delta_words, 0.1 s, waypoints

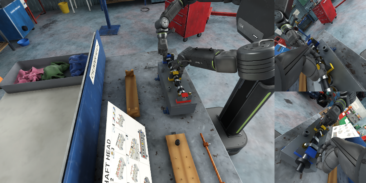R 132 595 865, 0 100 0, 1 0 -100, 3, tips 12 28 90, 16 49 92, 6 38 53, -9 34 48, -18 34 43. L 199 596 693, 0 100 0, 11 0 -99, 1, tips 17 -29 90, 15 -49 92, 6 -36 54, -8 -34 48, -18 -34 44. Base. Camera 773, -6 73 68, 100 9 0

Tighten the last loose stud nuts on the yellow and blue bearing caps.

R down 1 cw 6 close 3t506525481i506477480m500500499r500501499l500500500 L right 1 away 2 tipaway 1 cw 6 close 1t501476482i507525478m500500500r500500500l500500499 B500500500
